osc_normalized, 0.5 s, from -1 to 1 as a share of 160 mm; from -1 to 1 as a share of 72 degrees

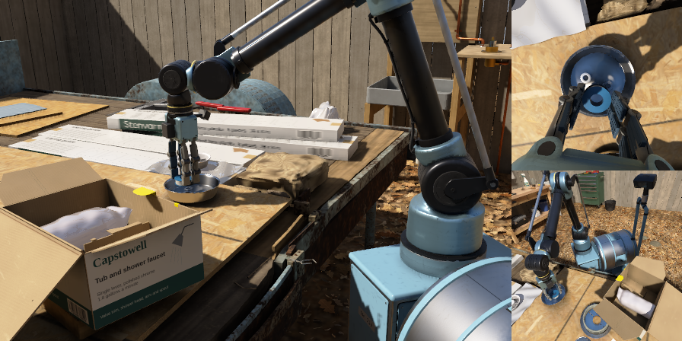R 569 576 125, 0 0 -100, -94 -33 0, 52. Camera -749 749 594, 91 -25 -33, -28 -96 -2

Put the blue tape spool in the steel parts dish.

[0.019, -0.007, -0.172, 0.000, 0.000, 0.000, 0.30]
